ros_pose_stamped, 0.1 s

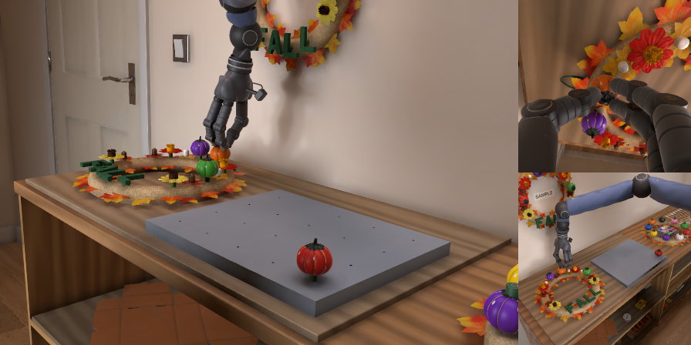R 996 -60 113, 2 22 -98, -99 10 1, 10, tips 0 -16 176, 15 16 177, -15 17 177. Camera -162 -802 372, 85 47 -24, 49 -87 3
pose: {position: {x: 0.9964, y: -0.0596, z: 0.1131}, orientation: {x: -0.666, y: 0.738, z: 0.076, w: 0.079}}
gripper: {position: 0.0102}
thumb: {thumb_x: 0.0000, thumb_y: -0.0162, thumb_z: 0.1760}
index: {index_x: 0.0152, index_y: 0.0156, index_z: 0.1770}
middle: {middle_x: -0.0152, middle_y: 0.0173, middle_z: 0.1766}

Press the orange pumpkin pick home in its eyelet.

pose: {position: {x: 0.9972, y: -0.0589, z: 0.1044}, orientation: {x: -0.665, y: 0.739, z: 0.072, w: 0.081}}
gripper: {position: 0.0142}
thumb: {thumb_x: 0.0000, thumb_y: -0.0186, thumb_z: 0.1770}
index: {index_x: 0.0152, index_y: 0.0169, index_z: 0.1783}
middle: {middle_x: -0.0152, middle_y: 0.0165, middle_z: 0.1778}
